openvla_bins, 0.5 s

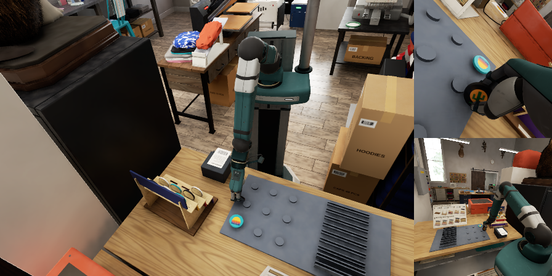R 136 251 1070, 12 73 67, -40 65 -64, 12, tips 15 33 124, 24 60 126, 6 60 126. Base. Camera 1845, -13 -72 -68

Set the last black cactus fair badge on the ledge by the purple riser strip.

126 115 116 128 128 128 31 128 128 128 128 128 128 128 128 128 128 128 128
